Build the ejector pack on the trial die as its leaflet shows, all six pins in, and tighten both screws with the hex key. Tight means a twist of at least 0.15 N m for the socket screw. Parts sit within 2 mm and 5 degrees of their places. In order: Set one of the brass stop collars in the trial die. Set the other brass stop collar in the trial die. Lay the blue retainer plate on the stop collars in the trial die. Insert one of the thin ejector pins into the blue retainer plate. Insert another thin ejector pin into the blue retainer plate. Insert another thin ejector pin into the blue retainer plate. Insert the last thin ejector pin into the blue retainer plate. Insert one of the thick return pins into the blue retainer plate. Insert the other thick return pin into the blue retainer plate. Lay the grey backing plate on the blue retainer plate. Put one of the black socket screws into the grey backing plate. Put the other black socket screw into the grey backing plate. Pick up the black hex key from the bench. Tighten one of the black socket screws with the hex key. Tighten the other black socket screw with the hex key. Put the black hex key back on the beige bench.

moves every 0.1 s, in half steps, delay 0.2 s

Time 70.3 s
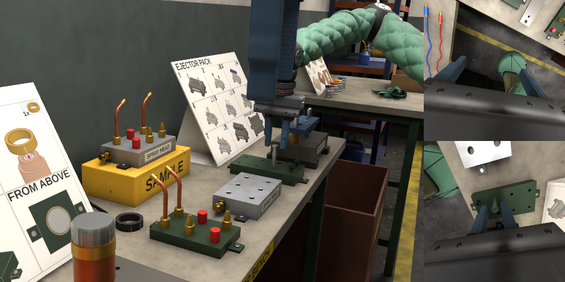C517 R548578509500600501411500545027e635503598 L515514345500600500529500596110e573517250

R502498504
R504498505
hold
hold
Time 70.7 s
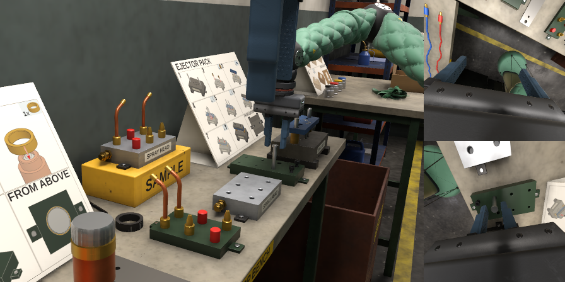C517 R548578509500600501411500545027e635503598 L515514345500600500529500596110e573517250

R502498501
hold
R502498501499500502472
hold
R503498502
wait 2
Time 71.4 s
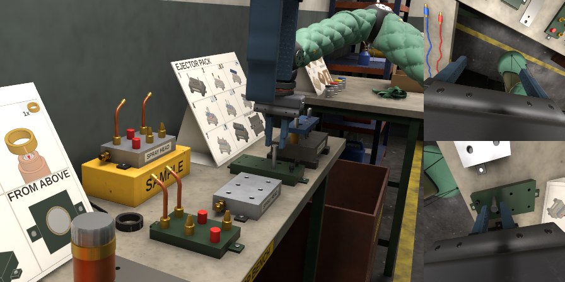C517 R548578510499600500411499545014e635503599 L515515345500600500529500596110e573517250

hold
R502486501
R502464501
R503440502
R505422503e508474491
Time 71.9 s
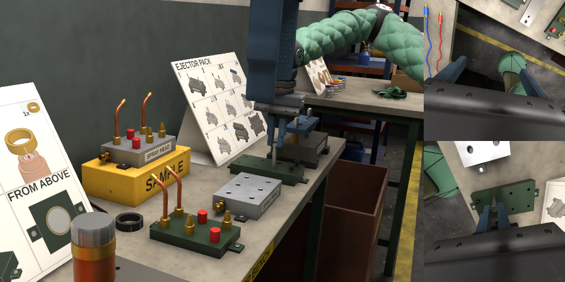C517 R548576510500600500411499545013e636503599 L515515345500600500529500596110e573517250

R507408508e515470490
R512398519e525474493
R524406535e537490503
R535416555e553504512
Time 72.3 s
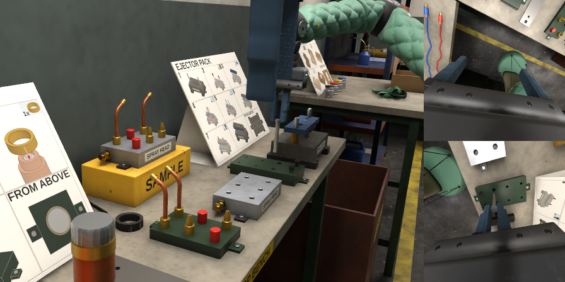C517 R548559511499600500411499545013e639498598 L515514345500600500529500596110e573517250

R545438574e566522522
R552462586e570538527
R557478593501500498500e574550529
R557492593e572558528
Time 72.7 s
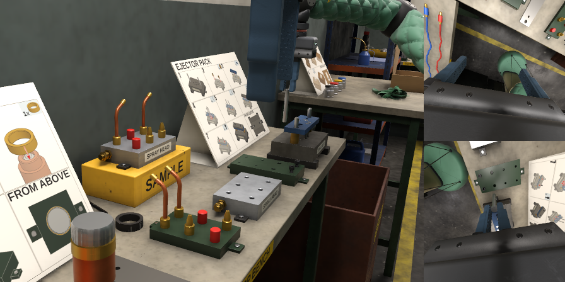C517 R556544523499600500411499545013e652499601 L515514345500600500529500596110e573517250

R553500588e571558525
R550508585
R543522569
R528542544
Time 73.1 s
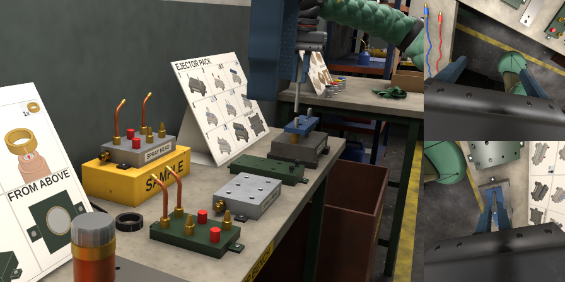C517 R567543543500600500411500545013e670512607 L515514346500600500529500596110e573517250

R515548522
R506540506
R503530499500500500500
R501524498
